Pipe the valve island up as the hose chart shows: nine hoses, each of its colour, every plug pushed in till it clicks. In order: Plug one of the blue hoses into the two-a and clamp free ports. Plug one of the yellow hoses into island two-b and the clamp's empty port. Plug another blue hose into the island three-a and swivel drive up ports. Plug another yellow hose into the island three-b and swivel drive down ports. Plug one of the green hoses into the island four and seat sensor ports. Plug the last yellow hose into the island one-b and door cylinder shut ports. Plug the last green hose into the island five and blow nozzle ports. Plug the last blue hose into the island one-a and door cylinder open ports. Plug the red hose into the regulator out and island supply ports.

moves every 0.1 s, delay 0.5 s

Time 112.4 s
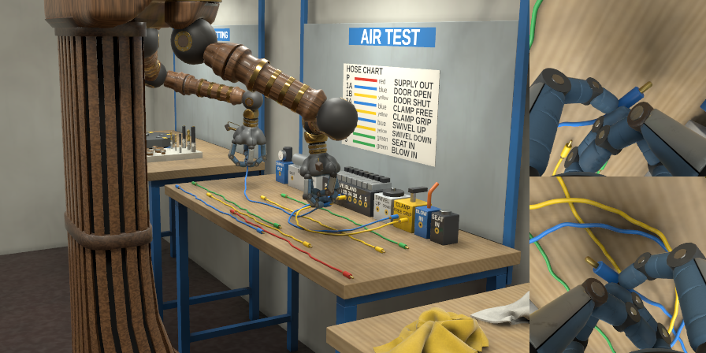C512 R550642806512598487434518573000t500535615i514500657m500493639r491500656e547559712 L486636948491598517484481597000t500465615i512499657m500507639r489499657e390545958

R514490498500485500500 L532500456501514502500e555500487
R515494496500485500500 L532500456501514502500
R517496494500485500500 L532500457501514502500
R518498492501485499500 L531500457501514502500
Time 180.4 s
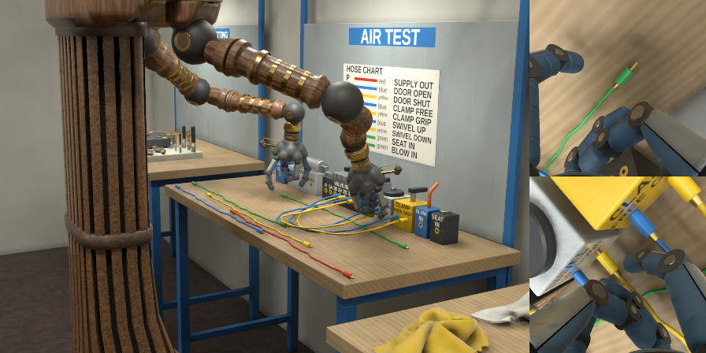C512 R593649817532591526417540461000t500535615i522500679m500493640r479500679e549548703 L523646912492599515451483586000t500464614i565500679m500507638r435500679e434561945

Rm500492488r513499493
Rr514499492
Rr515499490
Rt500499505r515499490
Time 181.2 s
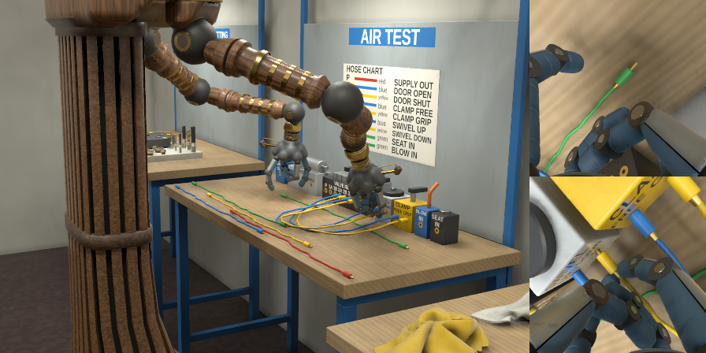C512 R593649817532591526417540461000t500535615i513500678m500493640r490500677e549548703 L523646912492599515451483586000t500464614i565500679m500507638r435500679e434561945

R504498503
R506497504
R507497505
R509497505
R510497504r512493494
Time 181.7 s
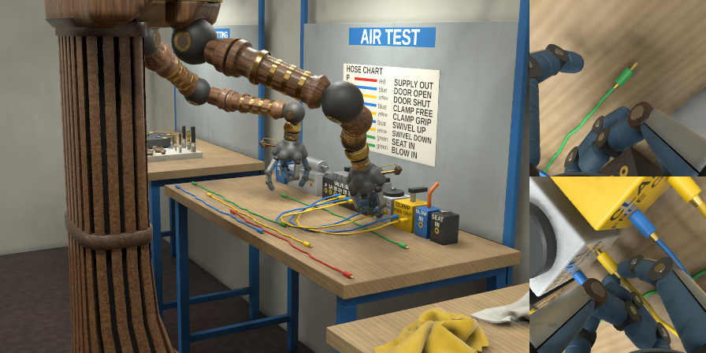C512 R593649817532591526417540461000t500534615i513501678m500492639r490501677e549548703 L523646912492599515451483586000t500464615i565500679m500507638r435500679e434561945

R511497505r514489492
R511497505r515489491
R512497506
R511497505t500500506
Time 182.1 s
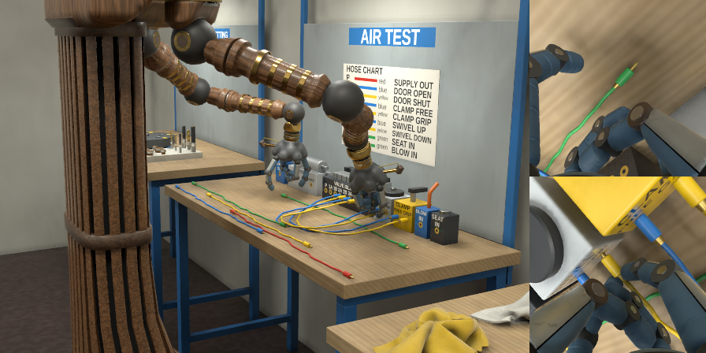C512 R594648818532591526417540461000t500534615i513507678m500492639r490506677e550547705 L523646912492598515451483586000t500464615i565500679m500507639r435500679e434561945

R511497505t500500507r515488490
hold
hold
hold
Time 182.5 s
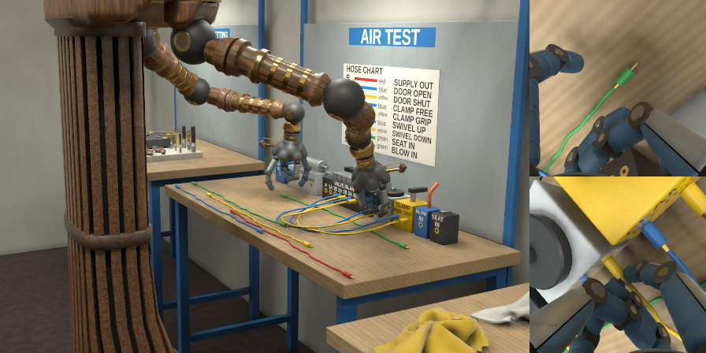C512 R596648819531592525417539461000t500534615i513510678m500492639r491509676e551546707 L523646912492599515451483586000t500464614i565500679m500507638r435500679e435561944

hold
R505499502t500498502m500496494r506494497
R501500500i492491497r503497499
R495501498t500499503
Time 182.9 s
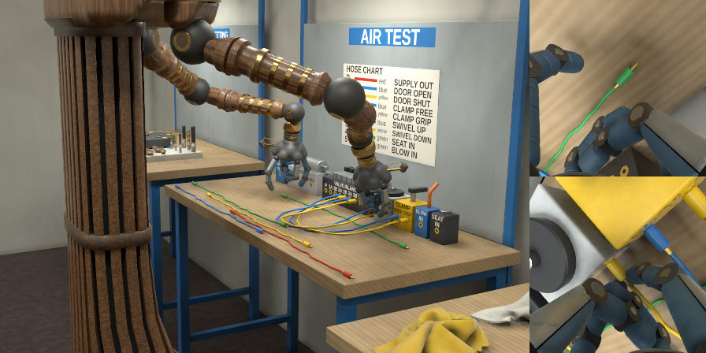C512 R597647820531592525417539461000t500535615i513514678m500492639r491512676e551546708 L522646912492599515451483586000t500464615i565500679m500507639r435500679e435561944

R490502496t500500505r505497498
R488502495i492495496
R488502495t500500506i492500495r505502497
hold
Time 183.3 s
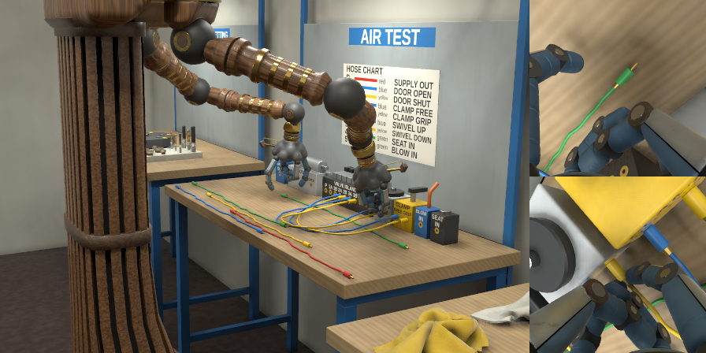C512 R597647820531592525417539461000t500534614i513513678m500492639r490513676e551546708 L523646912492599515451483586000t500464614i565500679m500507638r435500679e435561944

Ri493502495r504502497
Rt500499503i493499496m500496494
Ri493497496
R496499499i503500500r497495500
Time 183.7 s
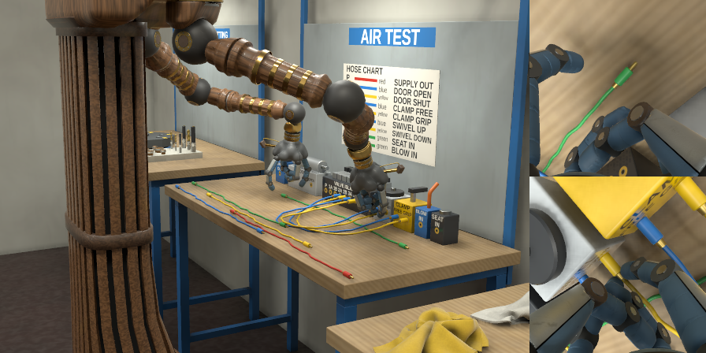C512 R594648818532591526417540461000t500534614i513505679m500492639r490507677e550547705 L523646912492599515451483586000t500464615i565500679m500507639r435500679e434561945

hold
Rt500499504i503504500r497495500
Rt500500505i503501500r497497500
Rt500500506i503498500r497499500
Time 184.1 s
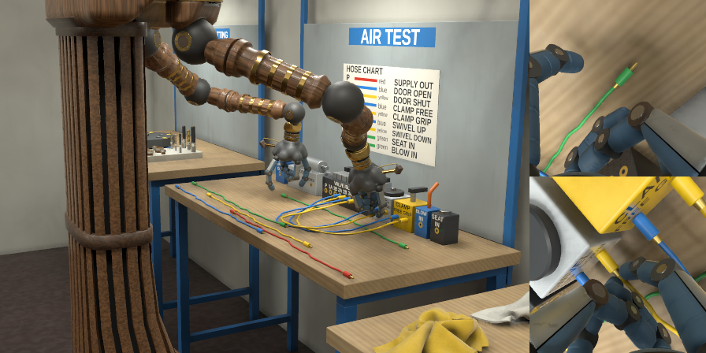C512 R594649818533591526417541461000t500534615i513503678m500493640r490506676e549547704 L523646912492599515451483586000t500464615i565500679m500507638r435500679e434561945

Rt500500507i503496500r497500500
Ri503497500r497500500
Ri503498500r497500500
Rt500498503i503499500r497500500
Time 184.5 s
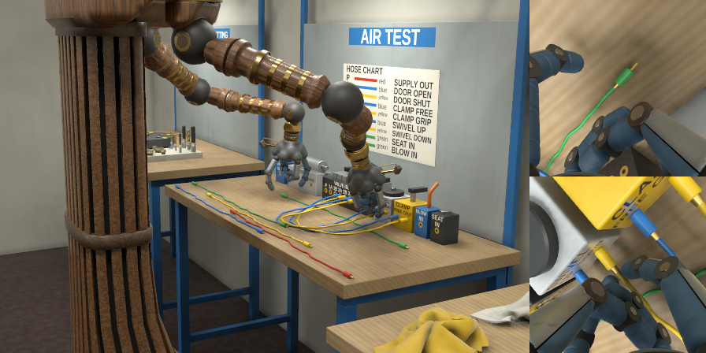C512 R593649817532591526417541461000t500534614i515505678m500492639r487501676e549547703 L523646912492599515451483586000t500464615i565500679m500507639r435500679e434561945

Ri503499500m500496494r497500500
Ri503499500r497500500
Ri503500500r497500500
Rt500500504i503500500r497500500
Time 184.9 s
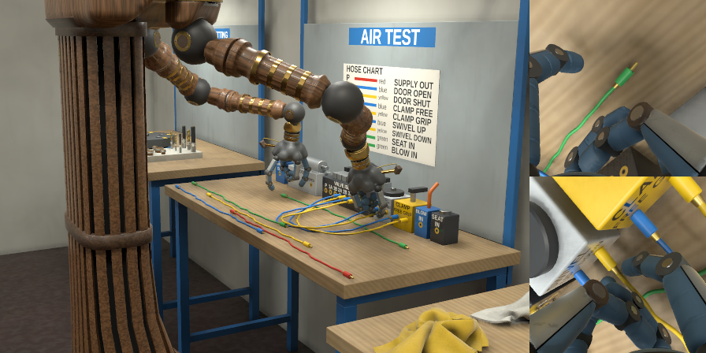C512 R593649817532591526417540461000t500535615i519501677m500493640r484500676e549547703 L523646912492599515451483586000t500464615i565500679m500507639r435500679e434561945

Rt500500508i507500500m500492489r493500500
R498496499i507500500r493500500
R497491498t500500507i507500499r492500500
R496485496500501500500i508500500r490500501
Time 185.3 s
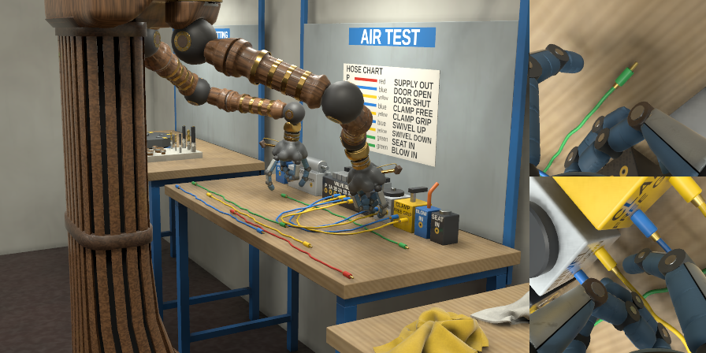C512 R593649817532591526417540461000t500534614i522500677m500493639r480500676e549547703 L523646912492599515451483586000t500464614i565500679m500507638r435500679e434561945

R493480493500502500500i510500501r489500502
R490478489499505501500t500499505i511500501r489500502
R487479487499508501500i511500502r488500502
R486482483499512502500i512500501r488500501
